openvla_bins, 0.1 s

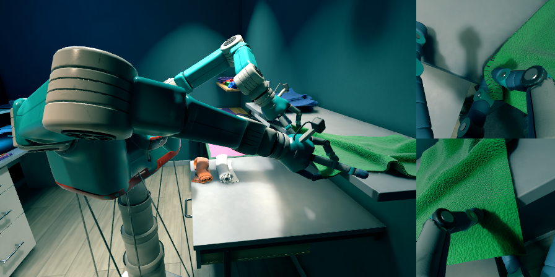R 278 59 491, 93 31 18, -32 95 5, 14, tips 0 -13 123, 96 0 109, 0 15 123, -93 0 112. L 268 -26 683, 69 70 19, 71 -59 -39, 0, tips 0 17 122, 75 0 122, 0 7 122, -75 0 122. Base. Camera 1298, -3 -94 -33

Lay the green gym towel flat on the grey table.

127 127 127 129 128 131 10 128 129 128 128 128 128 128 127 128 128 128 128 128 128 128 128 128 128 0 128 128 128 128 128 128 128 128 128 128 128 128 128 128 128
